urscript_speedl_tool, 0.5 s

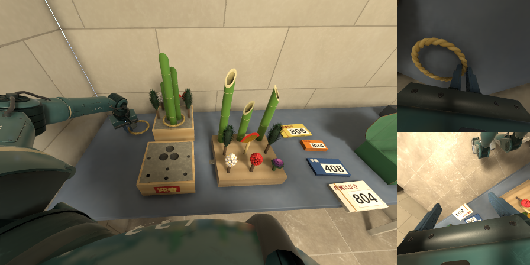R 424 229 16, 0 100 0, -93 0 38, 110. L -370 528 571, -17 96 24, -82 0 -58, 11. Base. Head 22 44. Camera 559, 0 69 72, 100 0 0

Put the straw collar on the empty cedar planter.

speedl(in_tool([0.000, 0.000, 0.000, 0.00, 0.00, 0.00]), a=5) # right
rq_move(0) # right
speedl(in_tool([0.087, 0.044, -0.184, 0.00, 0.00, 0.00]), a=5) # left
rq_move(235) # left
set_base([0.000, 0.000, 0.000])
set_head([0.00, 0.00])
